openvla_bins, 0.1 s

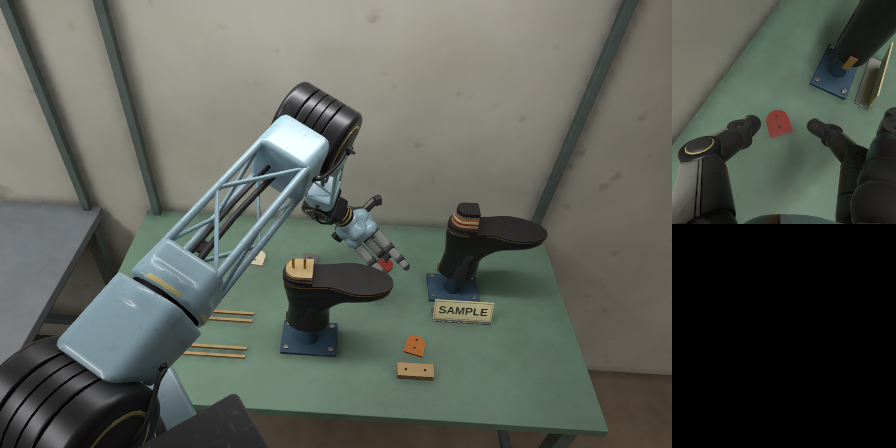R 123 54 1445, 57 41 71, 36 65 -67, 62, tips 0 -44 176, 30 125 157, 0 42 178, -30 125 157. Base. Camera 1151, 4 -72 -69

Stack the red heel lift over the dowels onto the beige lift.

130 135 137 127 116 120 105 128 128 128 128 128 128 128 128 128 128 128 128 128 128 128
